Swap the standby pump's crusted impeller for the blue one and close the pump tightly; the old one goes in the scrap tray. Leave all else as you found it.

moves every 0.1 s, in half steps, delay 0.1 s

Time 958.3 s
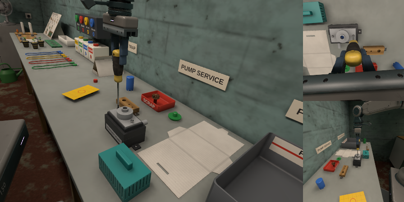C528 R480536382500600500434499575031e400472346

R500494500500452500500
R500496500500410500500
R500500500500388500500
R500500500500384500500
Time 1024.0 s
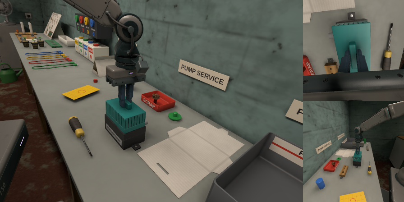C528 R487568373500600501421501439013e410476349

R500496500
hold
hold
R500496500498500499531
hold
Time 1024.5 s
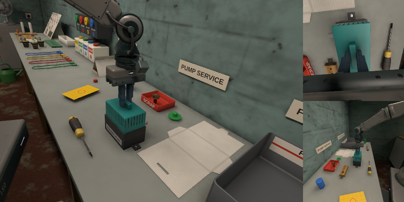C528 R487568373500600501421501438013e409476349

hold
R498500499499500502500
R500484500
R500454500
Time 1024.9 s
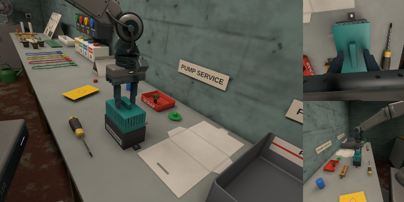C528 R487567373500600500421500438044e409476348

R494426499500500500513
R484412495
R468420488500500500531
R451440481
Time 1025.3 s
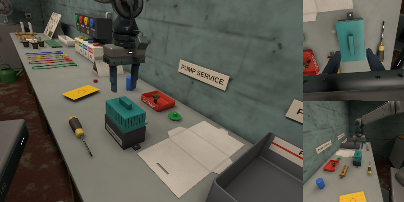C528 R484550372500600500421500438087e402473344

R445458479500500500523
R450470482
R464482486
R483492493
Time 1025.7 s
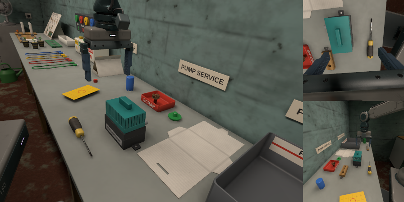C528 R473543368500600500421500438110e392470338

hold
hold
hold
hold
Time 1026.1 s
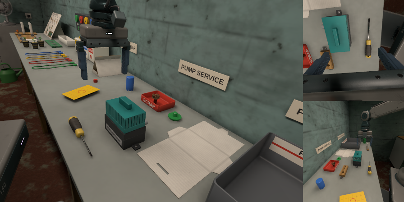C528 R473543368500600500421500438110e391470338

hold
hold
hold
hold
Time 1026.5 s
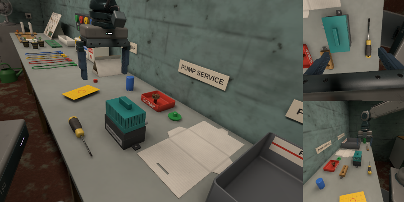C528 R473543368500600500421500438110e391470338

hold
hold
hold
hold
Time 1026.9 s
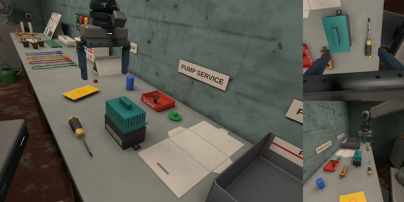C528 R473543368500600500421500438110e391470338

done
